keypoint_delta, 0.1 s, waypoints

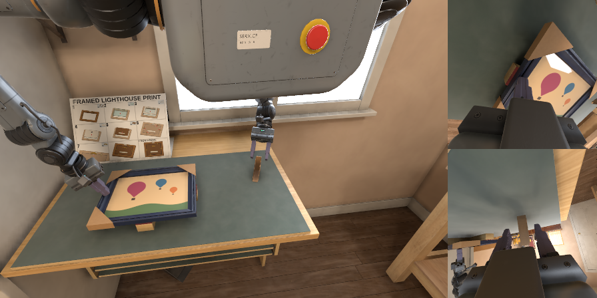R 142 534 744, -20 63 -75, 97 0 -26, 50. L -416 519 533, 24 95 20, 82 -31 49, 0. Base. Camera 598, -1 55 83, 100 2 0

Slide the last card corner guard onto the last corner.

R499508491505500498493500501 L501504501503500501495502497 B500500500
